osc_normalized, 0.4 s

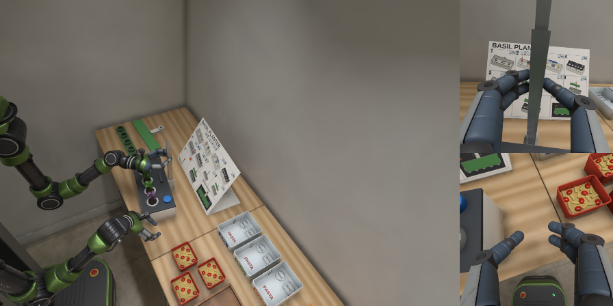R 552 -46 100, 65 3 -76, 4 -100 -1, 37, tips 0 -28 146, 12 26 147, -12 26 147. L 645 239 239, 98 19 -1, 19 -98 -1, 14, tips 0 16 144, 12 -15 146, -12 -15 146. Base. Camera 590 -692 1221, 26 66 -71, 96 -26 11

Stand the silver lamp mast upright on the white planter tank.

[0.000, 0.000, 0.000, 0.000, 0.000, 0.000, 0.42, 0.000, 0.000, 0.000, 0.000, 0.000, 0.000, 0.000, 0.000, 0.000, 0.000, 0.000, -0.136, 0.000, 0.000, 0.000, 1.00, 0.000, 0.000, 0.000, 0.000, 0.000, 0.000, 0.000, 0.000, 0.000, 0.000, 0.000, 0.000]
